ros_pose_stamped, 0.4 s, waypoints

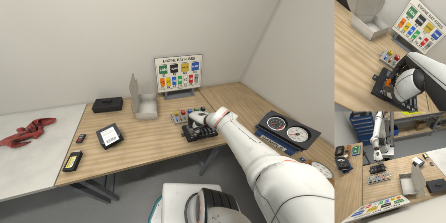R 438 17 74, 3 1 -100, 97 26 3, 12, tips 21 48 176, 21 98 178, 9 64 89, -14 61 79, -31 59 72. Base. Camera 22 159 641, 72 2 -69, 3 -100 0
pose: {position: {x: 0.4383, y: 0.0171, z: 0.0742}, orientation: {x: 0.610, y: 0.792, z: 0.015, w: 0.008}}
gripper: {position: 0.0117}
thumb: {thumb_x: 0.0214, thumb_y: 0.0478, thumb_z: 0.1760}
index: {index_x: 0.0215, index_y: 0.0977, index_z: 0.1775}
middle: {middle_x: 0.0094, middle_y: 0.0639, middle_z: 0.0888}
ring: {ring_x: -0.0142, ring_y: 0.0614, ring_z: 0.0794}
little: {little_x: -0.0313, little_y: 0.0594, little_z: 0.0722}
base: {forward: 0.0000, left: 0.0000, turn_left: 0.000}

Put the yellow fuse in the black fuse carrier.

pose: {position: {x: 0.4588, y: 0.0124, z: 0.1014}, orientation: {x: 0.610, y: 0.792, z: 0.015, w: 0.008}}
gripper: {position: 0.0216}
thumb: {thumb_x: 0.0213, thumb_y: 0.0372, thumb_z: 0.1761}
index: {index_x: 0.0214, index_y: 0.0992, index_z: 0.1776}
middle: {middle_x: 0.0094, middle_y: 0.0619, middle_z: 0.0973}
ring: {ring_x: -0.0142, ring_y: 0.0598, ring_z: 0.0855}
little: {little_x: -0.0308, little_y: 0.0574, little_z: 0.0767}
